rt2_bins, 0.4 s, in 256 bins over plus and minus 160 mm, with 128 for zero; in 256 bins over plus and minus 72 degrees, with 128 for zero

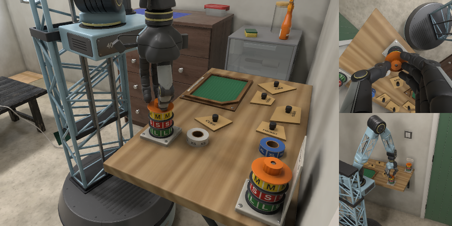R 449 -122 118, -1 1 -100, -83 56 1, 26, tips 0 -24 175, 30 20 177, 0 26 178, -30 20 177. Camera 834 -524 400, -57 64 -51, 75 66 0

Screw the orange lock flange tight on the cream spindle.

0 127 128 127 127 128 51 237 128 129 128 128 127 128 128 127 128 128 127 127
